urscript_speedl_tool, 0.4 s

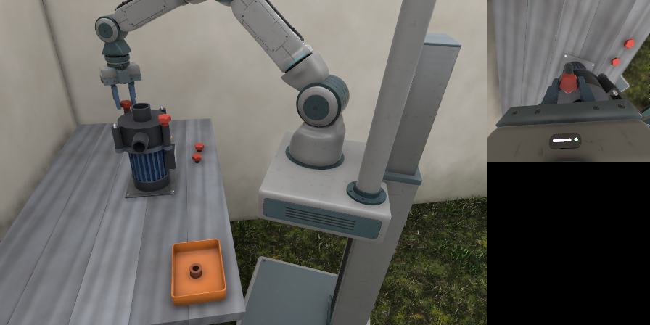R -368 378 960, 0 100 0, 85 0 53, 36. Base. Camera 1401, 1 52 85, 100 -2 0

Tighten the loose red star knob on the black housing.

speedl(in_tool([0.000, 0.003, 0.002, -0.01, 0.00, 2.14]), a=5)
rq_move(194)
set_base([0.000, 0.000, 0.000])
